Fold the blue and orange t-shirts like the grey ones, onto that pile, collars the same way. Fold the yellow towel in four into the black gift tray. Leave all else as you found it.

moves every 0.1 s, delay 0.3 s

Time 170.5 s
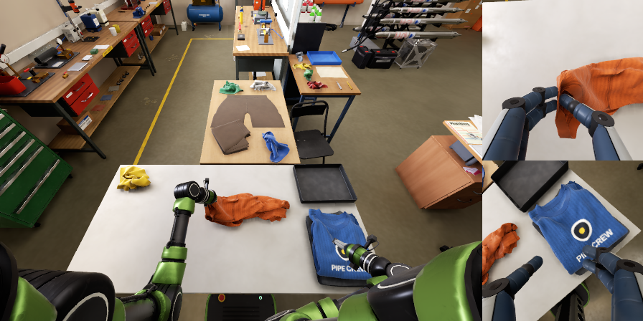C552 R602695293516591537580511440060t500461645i512538646m488538646e526653233 L456713354484594531599517500000t500503644i512486646m488488646e445658249 E500552

L455536499493499505500
L454534499493499505500
L451530499494499505500
L449527500495499505500
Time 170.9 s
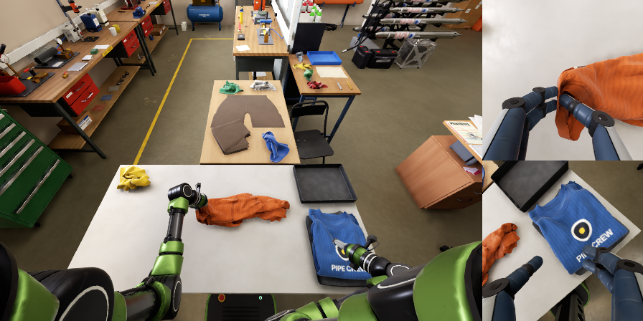C552 R602695293516591537580511440060t500461645i512538646m488538646e526653233 L442726354478595523598522500000t500503644i512486646m488488646e444657255 E500552

L448525500496498504500
L447523499496498504500
L446521499496499504500
L445519500496499505500
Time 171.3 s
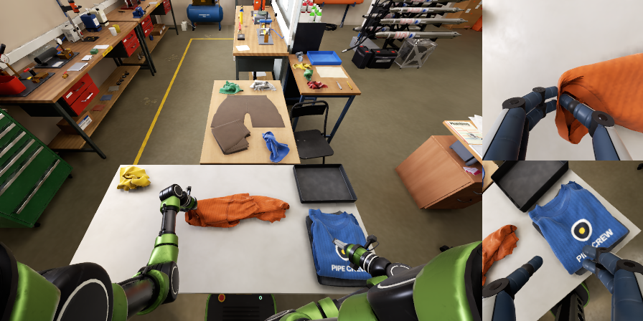C552 R602695293516591537580511440060t500461645i512538646m488538646e526653233 L425737354473595517596527500000t500503644i512486646m488487646e441656262 E500552

L444516500496499505500
L447513500496499504500
L462507499498499503500
L480503498
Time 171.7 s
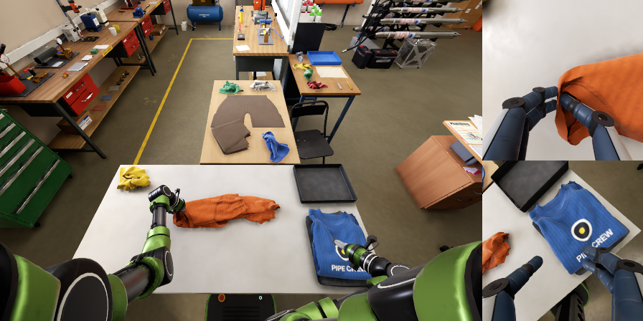C552 R602695293516591537580511440060t500461645i512538646m488538646e526653233 L407744354469594512595531500000t500503644i512486646m488487646e435653271 E500552

hold
hold
hold
hold
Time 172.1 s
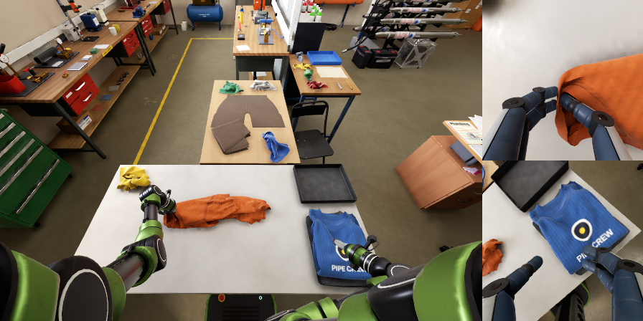C552 R602694293516591537580511440060t500461645i512538646m488538646e527653233 L395747354466594509594534500000t500503644i512486645m488487646e429650278 E500552

hold
L500499500
R501500500 L501499501
hold
hold
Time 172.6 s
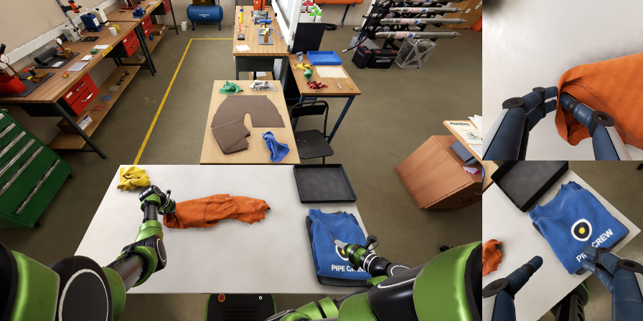C552 R602695293516591537580511440060t500461645i512538646m488538646e526653233 L395747354466594509594534500000t500503644i512486646m488487646e429650278 E500552

hold
R501500499
L500500499
hold
